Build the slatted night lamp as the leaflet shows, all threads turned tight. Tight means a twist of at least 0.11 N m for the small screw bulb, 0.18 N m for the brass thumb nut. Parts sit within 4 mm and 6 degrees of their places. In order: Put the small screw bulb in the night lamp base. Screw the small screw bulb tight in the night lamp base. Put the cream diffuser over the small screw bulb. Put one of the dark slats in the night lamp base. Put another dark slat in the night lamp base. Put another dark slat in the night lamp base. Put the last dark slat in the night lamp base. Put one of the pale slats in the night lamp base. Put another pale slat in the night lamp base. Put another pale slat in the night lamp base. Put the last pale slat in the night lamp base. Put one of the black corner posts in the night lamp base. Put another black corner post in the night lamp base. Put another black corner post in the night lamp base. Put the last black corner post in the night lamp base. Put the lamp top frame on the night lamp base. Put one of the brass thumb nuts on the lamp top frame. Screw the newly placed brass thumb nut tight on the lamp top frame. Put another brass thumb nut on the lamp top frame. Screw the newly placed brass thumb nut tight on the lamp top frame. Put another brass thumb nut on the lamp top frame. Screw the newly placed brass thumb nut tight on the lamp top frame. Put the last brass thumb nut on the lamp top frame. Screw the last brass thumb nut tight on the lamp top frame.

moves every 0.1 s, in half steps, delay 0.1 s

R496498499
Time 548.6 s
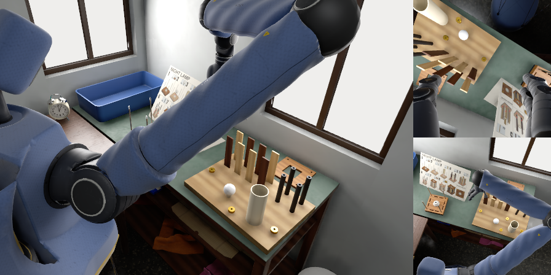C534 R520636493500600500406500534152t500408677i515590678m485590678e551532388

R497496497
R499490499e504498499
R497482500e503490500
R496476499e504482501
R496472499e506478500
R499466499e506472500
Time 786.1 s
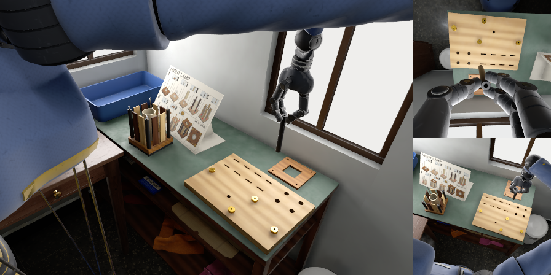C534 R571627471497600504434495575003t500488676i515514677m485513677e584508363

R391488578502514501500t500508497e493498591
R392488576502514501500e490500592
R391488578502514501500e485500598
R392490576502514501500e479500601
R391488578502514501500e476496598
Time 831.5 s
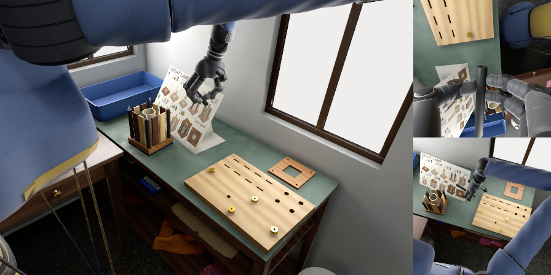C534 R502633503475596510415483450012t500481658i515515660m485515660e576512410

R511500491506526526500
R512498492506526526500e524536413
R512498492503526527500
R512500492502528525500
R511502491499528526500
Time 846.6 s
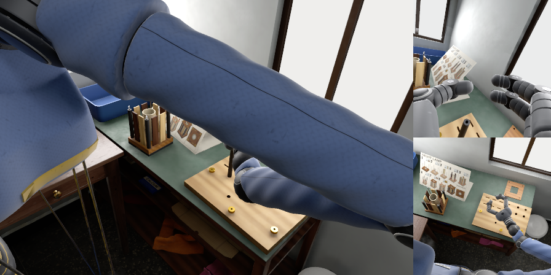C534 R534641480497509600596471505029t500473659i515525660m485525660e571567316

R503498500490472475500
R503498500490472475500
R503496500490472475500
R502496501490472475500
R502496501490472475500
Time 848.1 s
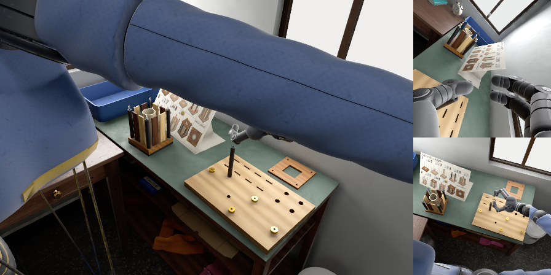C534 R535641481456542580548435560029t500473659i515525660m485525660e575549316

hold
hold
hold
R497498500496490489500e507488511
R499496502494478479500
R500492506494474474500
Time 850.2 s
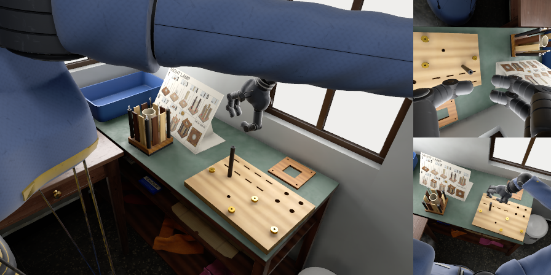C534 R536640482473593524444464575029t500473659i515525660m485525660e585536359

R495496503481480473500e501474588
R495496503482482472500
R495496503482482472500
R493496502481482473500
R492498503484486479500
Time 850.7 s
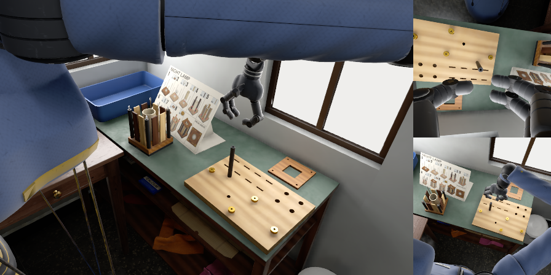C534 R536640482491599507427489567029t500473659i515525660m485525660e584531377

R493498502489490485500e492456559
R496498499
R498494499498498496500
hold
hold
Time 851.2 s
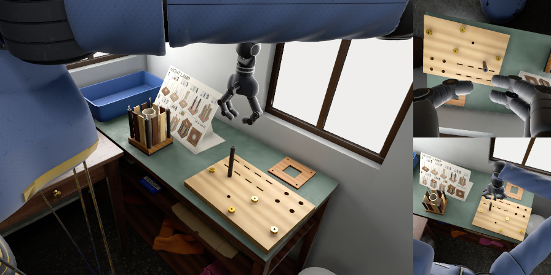C534 R536640482500600500422500563029t500473659i515525660m485525660e583524390

hold
hold
R494498500
R494498500
hold
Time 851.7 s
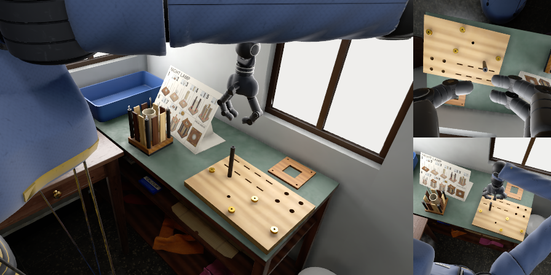C534 R536640482500600500422500563029t500473659i515525660m485525660e582524390

hold
Rm500501500
Rt500493507i500508507m500508507
Rt500473518i500528517m500528517
Rt500453519i500550519m500550519
Rt500452510i500554509m500553509
Rt500467501m500535500
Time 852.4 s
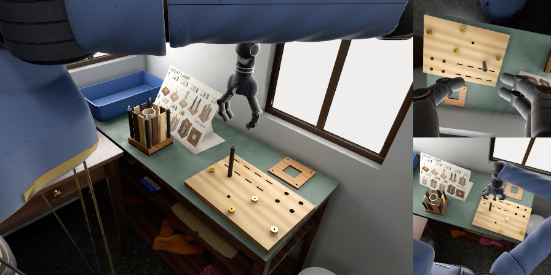C534 R536640482500600500422500563086t500446677i515554678m485554678e582524391

Rt500481497i500516497m500516497
Rt500490498i500505499
hold
R496500499500502500500t500504500i500496500m500496500
R494510500502510501500t500512500i500488500m500488500e499490502
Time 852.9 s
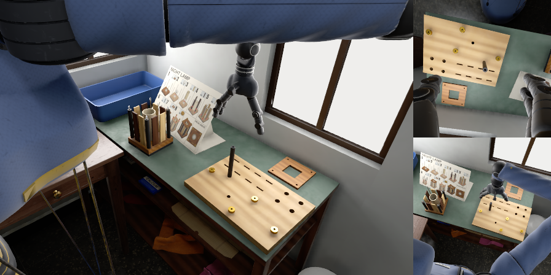C534 R536640482500600500422500563152t500408677i515591678m485590678e582524391

R495522503502518501500i500489500m500488500e498482509
R493526505502522501500t500509499i500490499m500489499e500502503
R495528503503524503500t500507499i500490499m500489499e501520496
R496528502503524503500t500506500i500489500m500489500
R497526503503524503500t500506500i500488500m500488500
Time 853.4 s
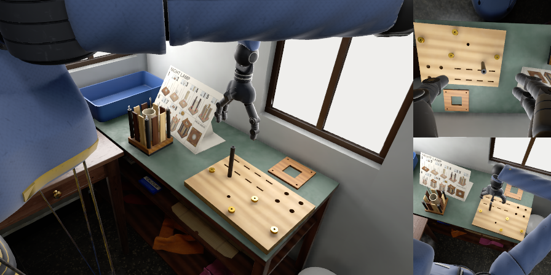C534 R535647483499600501433499575126t500423677i515573678m485572678e582524392

R493532499503524503500t500507500i500488500m500487500
R495528503504522501500t500508500i500488500m500488500
R496528502503516500500t500508500i500488500m500488500
R494528500502508501500t500509500i500488500m500488500
R496528502t500509500i500488500m500488500
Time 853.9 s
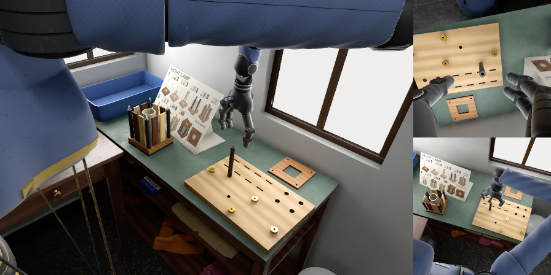C534 R535656484498600504451496587094t500436677i515553678m485551678e582531392

R497530500t500510500i500488500m500488500
R496528499t500510500i500488500m500488500e499514504
R496522499t500510500i500488500m500488500
R497510500t500511500i500488500m500488500
Rt500512500i500488500m500490500
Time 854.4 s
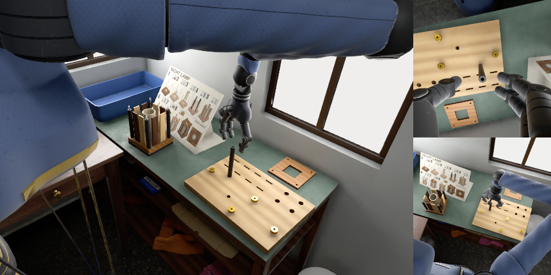C534 R535664484497600504451495587060t500451677i515535678m485533678e582534393

Rt500512500i500495500m500495500
Rt500513500i500495500m500497500
Rt500513500m500498500
Rt500502499i500496500m500497500
Rt500504498i500494499m500494499
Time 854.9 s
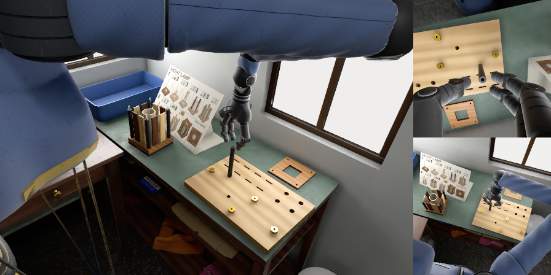C534 R535664484497600504451495587034t500469677i515525678m485525678e582534393

R498498499t500503500i500499500m500499500
Rt500508499i500498499m500498499
Rt500510498i500496498m500496498
Rt500500501i500503500m500503500
Rt500497501i500504501m500504501
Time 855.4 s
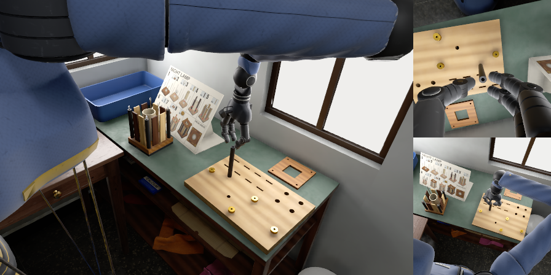C534 R535664484497600504451495587021t500477675i515521677m485521677e582534393

R498506499
R501524498
R501536498
R500536500
R497524500
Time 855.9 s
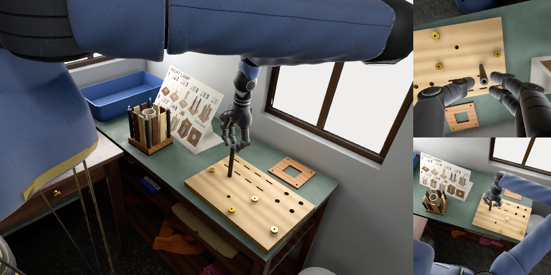C534 R536669484497600504451495587027t500474676i515524678m485524678e582537393

R497508500
hold
hold
Rt500504500i500496500m500497500
Rm500496500
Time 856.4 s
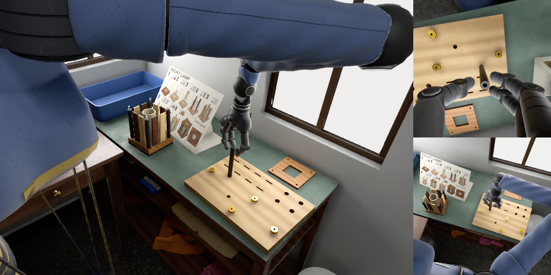C534 R536672484497600504451495587027t500474676i515524678m485524678e581539393

Rt500504500i500495500m500496500
Rt500504500i500495500m500496500
Rt500504500i500495500m500496500
Rt500504500i500495500m500496500
Rt500504500i500495500m500496500
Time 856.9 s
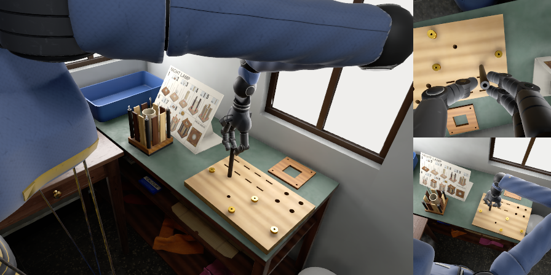C534 R536672484497600504451495587015t500481676i515517678m485519678e581539393

Rt500504500i500495500m500496500
Rt500504500i500495500m500496500
Rt500499500i500495500m500496500
Rt500502499i500499499m500499499
Rt500506498i500497498m500497499
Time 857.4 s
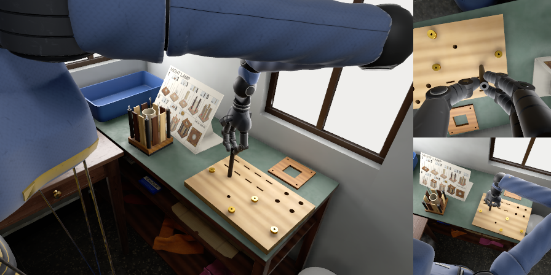C534 R536672484497600504451495587006t500484677i515512679m485514678e581539393

Rt500510496i500495497m500496498
Rt500510496i500494497m500494498
R496494499i500494498m500493498
R497480497m500492497
R497462497e504476493
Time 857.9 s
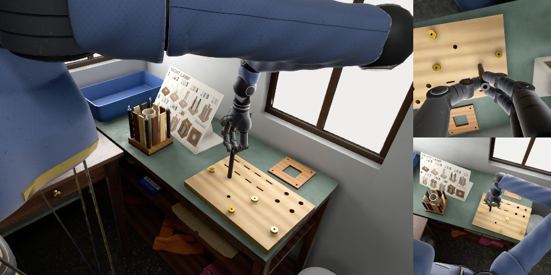C534 R536672484497600504451495587002t500487675i515509677m485514678e581539393

R497444500
R497430500
R497416500
R497408497
R497402500498500499500e502450489
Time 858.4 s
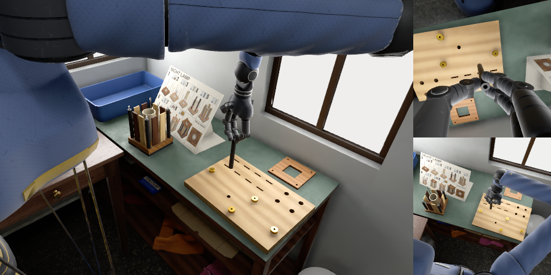C534 R536654484497600505451494587001t500487675i515508677m485514678e583528389

R497400500e502448489
R496402502e499450492
R496410502i500498499m500491496e499452492
R497432500e498448493
R496452499e494450500
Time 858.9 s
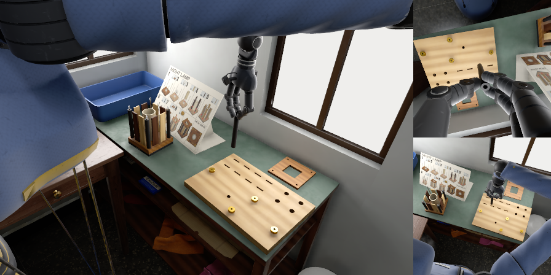C534 R535630484498600505451495587001t500487675i515508677m485514678e583514387

R496474499e496470502
R497490500
hold
hold
R474494518500504500500e491476529
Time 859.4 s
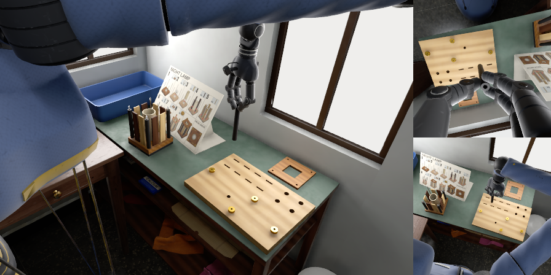C534 R536626484498600504451495587001t500487675i515508677m485514677e582509387

R451492539500506500500e483464559
R426490565501508498500e478478584
R408490579501512498500t500504499i500501501m500493498e472492600
R400490586503514500500t500505498m500493497e463498611
R399488587503512500500t500506498i500499500m500492497e457500611
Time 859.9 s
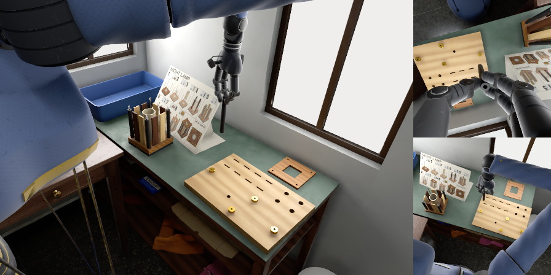C534 R521624496499600505457495590001t500487676i515508677m485514678e576503406

R398486589503512500500t500507497i500498499m500491496e452504612
R397488586503514500500t500508497e446504609
R397488586503514500500e442504605
R396490588503512500500e436506603
R398488589503512500500t500506498i500499500m500492497e427502601
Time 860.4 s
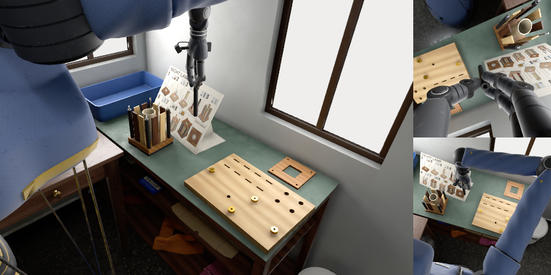C534 R494622521500600506469494595001t500488676i515509677m485514677e561503438

R399488587503514500500t500505498i500500501e422504597
R399488587503514500500i500499500e418504593
R400488586503512500500t500507497i500498499m500491497
R400490586504512498500t500506497i500499499m500492497
R400494586504514498500t500507497i500498499m500491496e405506580
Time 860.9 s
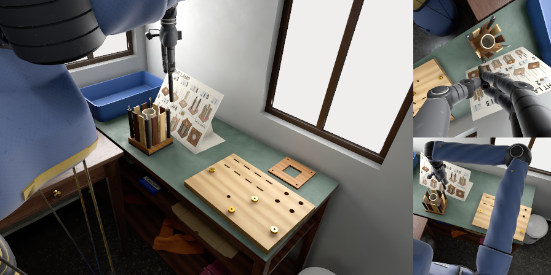C534 R465619548501600507482493598001t500487676i515509677m485514678e534503470

R402506584504514498500m500490496e392484576
R413518573504514498500e399492566
R440528549503510500500e434514543
R471532525502508501500
R494522508
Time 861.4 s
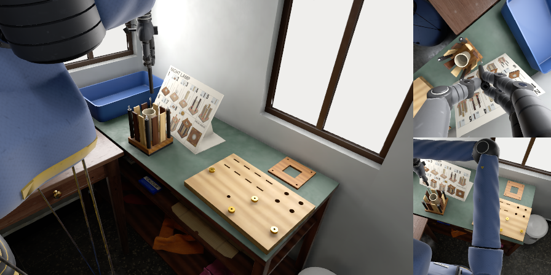C534 R444623566503600508493492599001t500488676i515509677m485514677e513502484

Rt500506498i500499500m500492497
Rt500504498i500501500m500493497
hold
hold
R494500495501500498500
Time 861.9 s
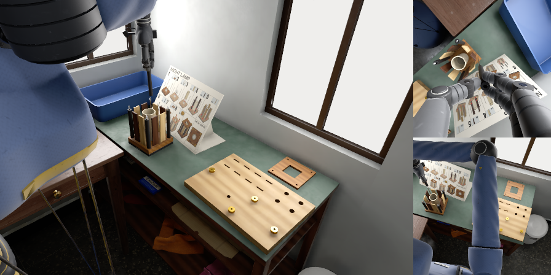C534 R443626567503600509495491599002t500487676i515509677m485514677e512505485

R492504493
R494506495
R497508497
R498508499
R497506500
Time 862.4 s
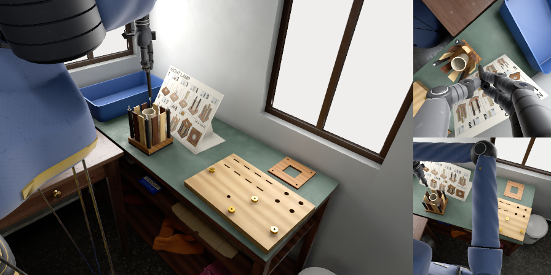C534 R443627566503600509495491599002t500487676i515509677m485514677e512506485

R496506499
R496508499
R497498500
R498496499t500505498i500499500m500492497
hold
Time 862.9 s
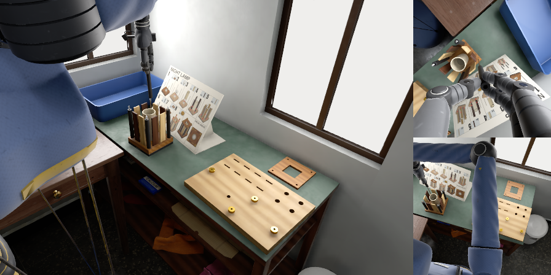C534 R443628567503599509495491599002t500487675i515509677m485514677e512507485

hold
hold
hold
R496494499t500505499i500500501m500493498
R496490499
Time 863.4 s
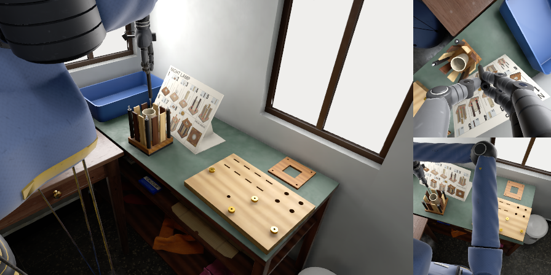C534 R443628566503600509495491599002t500487675i515509677m485514677e512507485

R496490499
R495494496i500500499m500492497
hold
hold
hold
